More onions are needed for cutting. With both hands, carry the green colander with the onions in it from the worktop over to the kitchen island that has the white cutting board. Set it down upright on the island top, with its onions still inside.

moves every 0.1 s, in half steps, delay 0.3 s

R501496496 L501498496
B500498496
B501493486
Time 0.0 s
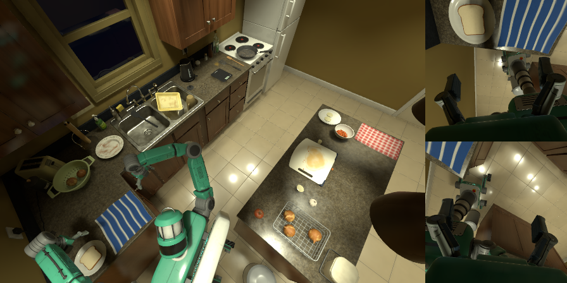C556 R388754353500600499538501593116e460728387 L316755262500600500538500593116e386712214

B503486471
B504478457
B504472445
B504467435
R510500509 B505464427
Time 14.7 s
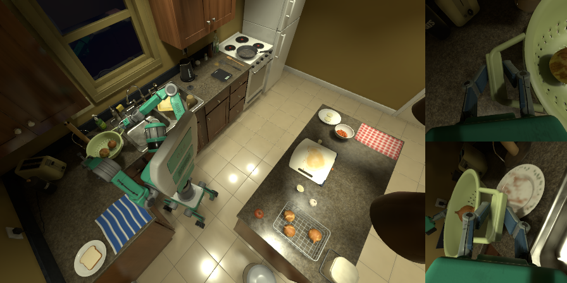C556 R295785474415543469523583551023e412733527 L257786395436571530542500591024e357704345

hold
L503496497 B497498504
B493495511
B487491520
B481487528
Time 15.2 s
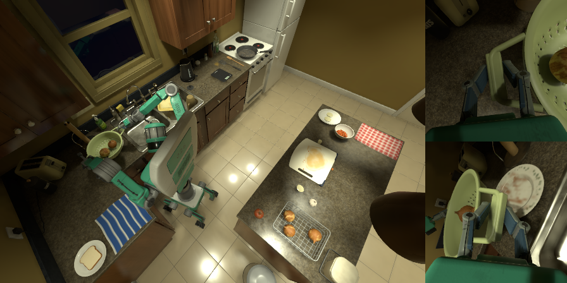C556 R294785474415543469523583551023e412733527 L256786395436571530542500591024e357704345

B475483536
B471479544
B467475551
B462472558
B458469564
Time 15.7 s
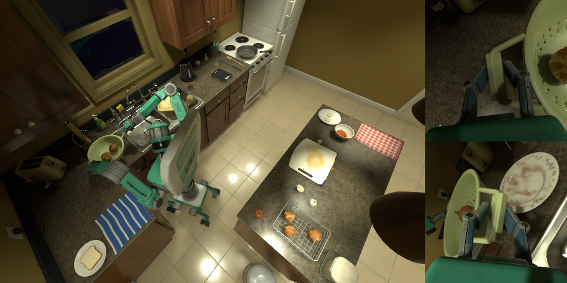C556 R298785464418543462518582554023e411733528 L267786382434571524534500594024e370704343

B455466570
R506496501 B452464575
B449462579
B447460582
B445458585
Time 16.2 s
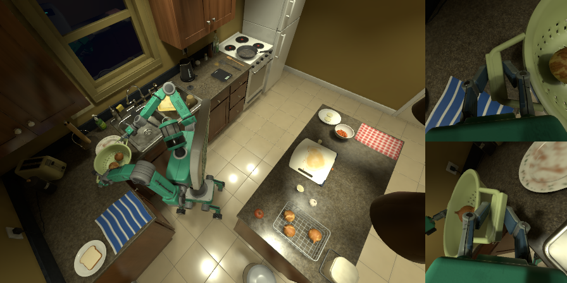C556 R310784444429543444506582556023e406733532 L299786357430571509512500599024e405704342

B444457587
B444456588
B445456588
B445457587
B445458585
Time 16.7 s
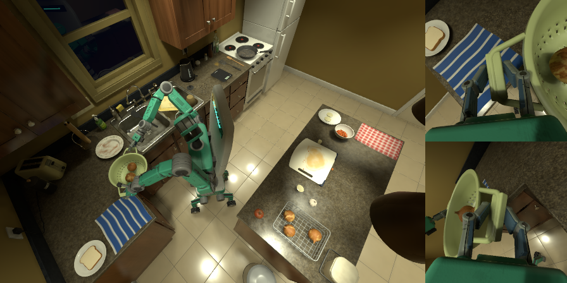C556 R333784422449543426489582556023e398733534 L348786336430571487482500598024e454704353

B447460582
B449461579
B452463575
B454465571
B458469566
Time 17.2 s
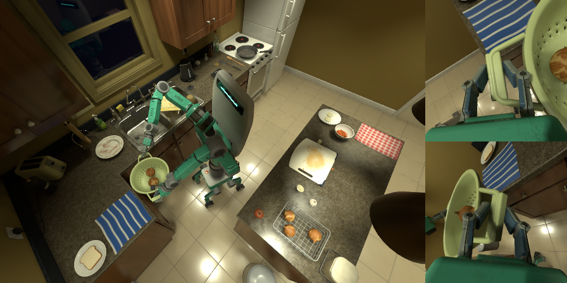C556 R361784408473543414472582549023e390733535 L402786331437571467453500588024e498704378

B462472559
B466475552
B470479545
B475483537
B481487529
